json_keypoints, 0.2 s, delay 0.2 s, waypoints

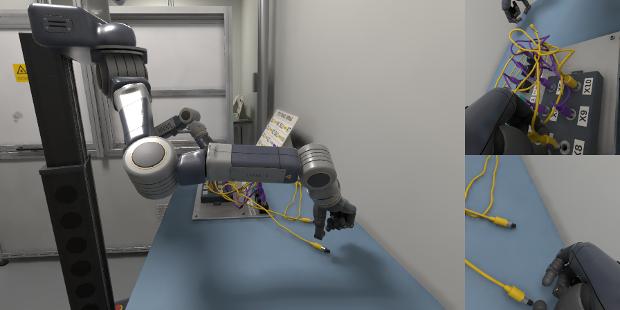R 504 -494 49, 0 0 -100, 91 41 0, 9, tips 17 30 106, 18 64 108, 6 43 74, -10 40 66, -21 39 59. L 358 -12 83, 9 2 -100, -41 91 -2, 0, tips 14 -37 124, 16 -59 125, 7 -45 63, -10 -43 56, -22 -42 51. Base. Camera 100 -929 405, 34 90 -26, 93 -36 -1
{"right": {"points": [504.4, -494.6, 168.9, 491.0, -500.5, 48.9, 517.6, -488.5, 48.9], "thumb": [17.4, 29.7, 106.2], "index": [17.9, 64.4, 107.7], "middle": [6.4, 43.4, 74.2], "ring": [-9.9, 40.3, 65.8], "little": [-21.3, 39.2, 59.5]}, "left": {"points": [347.2, -14.9, 202.2, 354.2, -3.1, 82.6, 362.5, -21.6, 82.9], "thumb": [14.3, -36.9, 123.8], "index": [15.6, -59.3, 125.1], "middle": [6.7, -44.9, 62.6], "ring": [-10.1, -43.4, 55.8], "little": [-22.0, -42.2, 50.8]}, "base": [0.0, 0.0, 0.000]}

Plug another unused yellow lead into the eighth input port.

{"right": {"points": [504.3, -495.1, 169.0, 490.9, -500.6, 49.0, 517.6, -488.3, 49.0], "thumb": [17.3, 30.3, 105.5], "index": [17.8, 64.5, 107.7], "middle": [6.3, 43.5, 74.3], "ring": [-10.0, 40.4, 65.4], "little": [-21.4, 38.9, 59.2]}, "left": {"points": [345.9, -15.6, 202.2, 353.0, -3.9, 82.6, 361.2, -22.2, 83.0], "thumb": [17.8, -60.7, 113.9], "index": [20.5, -35.4, 114.4], "middle": [6.6, -44.7, 62.4], "ring": [-10.3, -43.6, 55.6], "little": [-21.6, -42.2, 50.9]}, "base": [0.1, 0.0, 0.000]}
